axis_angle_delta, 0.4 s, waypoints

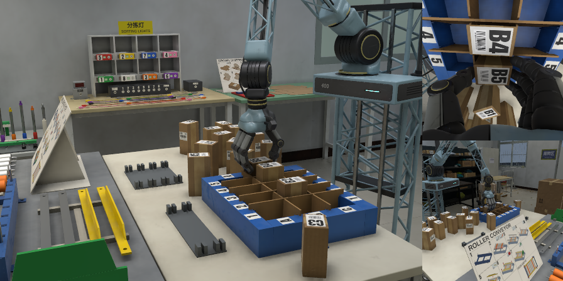R 622 46 130, -5 1 -100, 95 -31 -5, 69, tips 0 -46 176, 30 45 178, 0 46 178, -30 41 178. Camera 1575 1032 548, -59 -77 -25, -79 61 -2

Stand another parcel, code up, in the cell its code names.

position: 0.0 0.0 0.0; gripper: 7.2; thumb: 0.0 -0.2 0.0; index: 0.0 0.2 0.0; middle: 0.0 0.2 0.0; ring: 0.0 0.2 0.0
